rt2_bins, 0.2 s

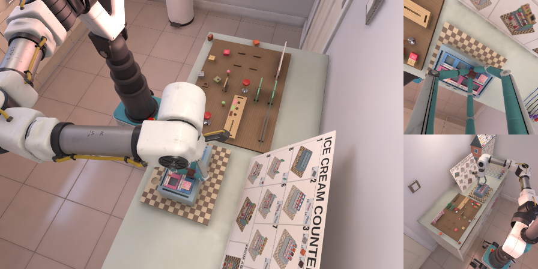R 552 -414 961, -1 -2 -100, 6 -100 2, 18, tips 0 -12 198, 15 7 199, -15 7 199. Base. Camera 695 -618 1615, -22 43 -88, 92 39 -4

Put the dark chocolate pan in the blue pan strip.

0 128 128 125 127 128 129 251 128 128 128 128 129 128 128 128 128 128 128 128
